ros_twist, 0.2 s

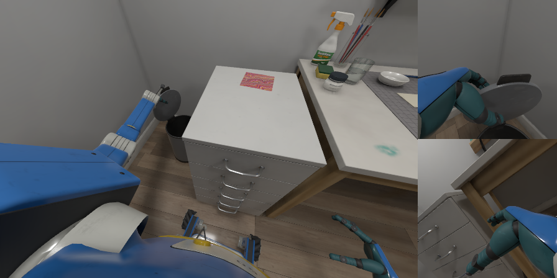R 302 -334 558, 23 96 -17, 97 -22 9, 96, tips 15 -12 123, 21 106 124, 4 106 125. L 742 581 557, 69 -10 -72, -15 -99 -1, 70, tips 15 -4 124, 21 -89 125, 4 -90 125. Base. Head 20 50. Camera 124 26 1089, 60 22 -77, 34 -94 0

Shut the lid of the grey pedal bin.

right_twist: {linear: {x: 0.000, y: 0.000, z: 0.000}, angular: {x: 0.00, y: 0.00, z: 0.00}}
right_gripper: {position: 0.096}
right_thumb: {thumb_x: 0.000, thumb_y: 0.000, thumb_z: 0.000}
right_index: {index_x: 0.000, index_y: 0.000, index_z: 0.000}
right_middle: {middle_x: 0.000, middle_y: 0.000, middle_z: 0.000}
left_twist: {linear: {x: -0.064, y: -0.143, z: -0.026}, angular: {x: 0.05, y: -0.02, z: 0.03}}
left_gripper: {position: 0.070}
left_thumb: {thumb_x: 0.000, thumb_y: 0.000, thumb_z: 0.000}
left_index: {index_x: 0.000, index_y: 0.000, index_z: 0.000}
left_middle: {middle_x: 0.000, middle_y: 0.000, middle_z: 0.000}
cmd_vel: {linear: {x: 0.000, y: 0.000}, angular: {z: 0.00}}
head: {pan: 0.00, tilt: 0.00}
